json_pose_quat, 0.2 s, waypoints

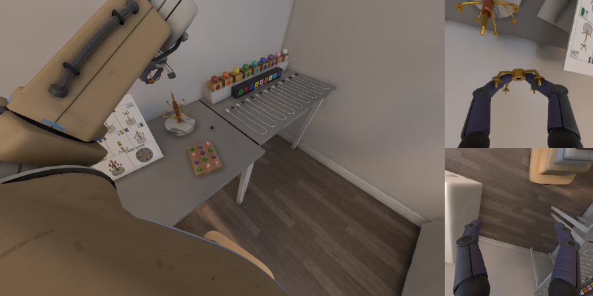R 340 -376 302, 0 0 -100, 0 100 0, 126, tips 0 -74 146, 0 74 147. L 457 629 291, -3 64 -77, -100 -4 1, 19, tips 0 18 146, 0 -18 146. Base. Head 32 50. Camera 88 40 585, 54 34 -77, 53 -85 0
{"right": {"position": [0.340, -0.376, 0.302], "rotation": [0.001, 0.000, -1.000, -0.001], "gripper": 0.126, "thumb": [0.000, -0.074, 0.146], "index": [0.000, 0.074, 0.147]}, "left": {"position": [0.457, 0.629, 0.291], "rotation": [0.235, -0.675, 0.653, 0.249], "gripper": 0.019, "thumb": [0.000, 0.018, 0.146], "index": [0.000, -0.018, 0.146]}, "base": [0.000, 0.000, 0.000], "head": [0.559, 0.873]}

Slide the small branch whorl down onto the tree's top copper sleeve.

{"left": {"position": [0.496, 0.608, 0.263], "rotation": [0.240, -0.671, 0.658, 0.242], "gripper": 0.004, "thumb": [0.000, 0.007, 0.142], "index": [0.000, -0.002, 0.140]}, "head": [0.557, 0.873]}
